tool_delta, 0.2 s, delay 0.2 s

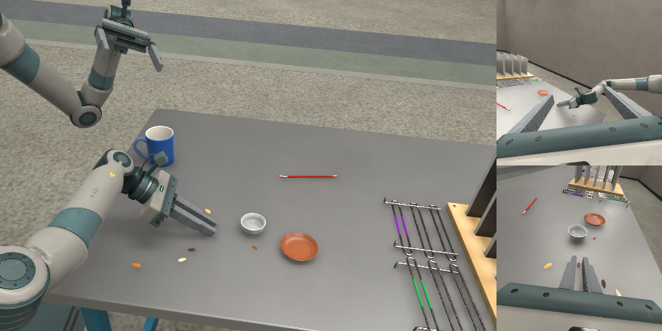R -53 686 695, 80 60 -1, -1 0 -100, 15. L -271 400 997, 37 9 -92, -84 -38 -38, 128. Camera 703, 3 58 81, 100 -6 0

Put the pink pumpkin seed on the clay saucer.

R500500500500500500496 L500500500500500500500
